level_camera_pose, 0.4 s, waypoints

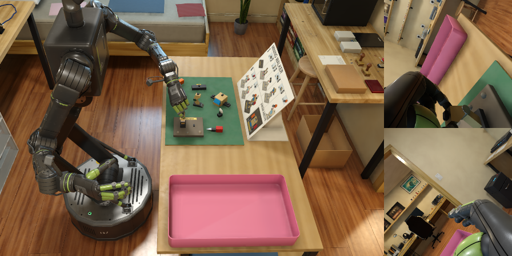R -189 865 637, 85 -4 53, 52 -10 -85, 96, tips 15 -12 123, 21 106 124, 4 106 125, -13 107 122, -28 104 102. L 2 1066 1121, 44 88 -18, -4 22 97, 8, tips 12 -31 123, 15 -65 125, 6 -45 63, -10 -43 56, -22 -42 51. Base. Camera 1963, 3 72 70, 100 -4 0
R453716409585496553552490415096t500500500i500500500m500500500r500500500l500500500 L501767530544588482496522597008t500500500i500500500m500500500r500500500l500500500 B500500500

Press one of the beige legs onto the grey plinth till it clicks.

L501767530544588482496522597000t502484495i503517495l501501501
